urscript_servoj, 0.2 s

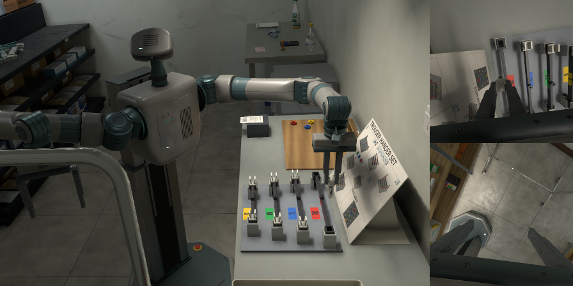R joints 61 124 -42 128 -63 98 -135, 221 -567 283, 0 0 -100, -54 -84 0, 128. L joints 94 21 -80 71 91 -102 -2, 714 128 198, -1 0 -100, -79 -61 1, 22. Torso joints 689. Base. Camera 1255 -945 974, -62 63 -47, 74 67 -8
servoj([1.0587, 2.1708, -0.7301, 2.2307, -1.1037, 1.7017, -2.3626]) # right
rq_move(0) # right
servoj([1.6426, 0.3675, -1.3994, 1.2435, 1.5814, -1.7844, -0.0287]) # left
rq_move(212) # left
set_torso([0.689])
set_base([0.000, 0.000, 0.0000])

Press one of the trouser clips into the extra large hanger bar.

servoj([1.0594, 2.1713, -0.7310, 2.2311, -1.1024, 1.7010, -2.3627]) # right
servoj([1.6426, 0.1989, -1.4074, 1.0175, 1.5386, -1.7557, -0.0921]) # left
rq_move(255) # left
set_base([0.000, 0.000, -0.0002])
